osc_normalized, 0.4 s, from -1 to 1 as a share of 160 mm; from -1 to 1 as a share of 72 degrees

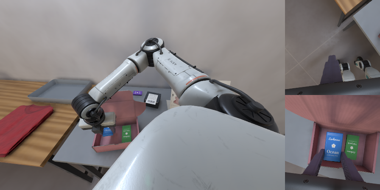R 415 -177 899, 16 -16 -97, -73 -68 -1, 51. L 408 241 1067, 7 0 -100, 0 -100 0, 0. Base. Head -55 40. Camera 119 -70 1364, 44 -63 -64, -82 -57 0

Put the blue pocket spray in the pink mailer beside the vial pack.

[0.002, -0.001, -0.248, 0.000, 0.000, 0.000, 0.34, 0.000, 0.000, 0.000, 0.000, 0.000, 0.000, 1.00, 0.000, 0.000, 0.000, 0.000, 0.000]
